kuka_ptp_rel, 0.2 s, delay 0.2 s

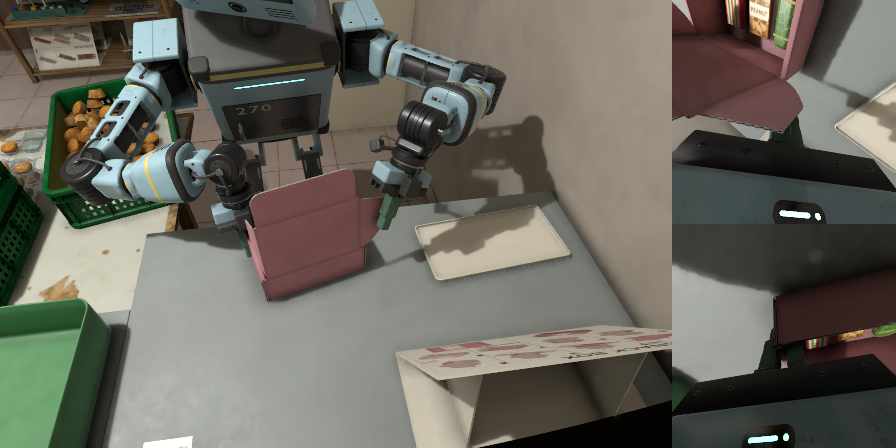R joints 107 32 -75 113 64 -94 66, 523 -99 47, 34 6 -94, -18 98 0, 9. L joints 116 48 -71 101 88 -75 67, 588 179 143, 34 -39 -86, -15 88 -46, 0. Torso joints 364. Base. Camera 1128 -11 808, -64 11 -76, 20 98 -2

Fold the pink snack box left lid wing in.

R: PTP_REL {A1 -0.03, A2 -0.05, A3 -0.04, A4 -0.06, A5 -0.03, A6 0.02, A7 0.00}
R: GRIP(0.0)
L: PTP_REL {A1 2.12, A2 -4.20, A3 -2.48, A4 4.16, A5 -7.76, A6 -3.89, A7 8.73}
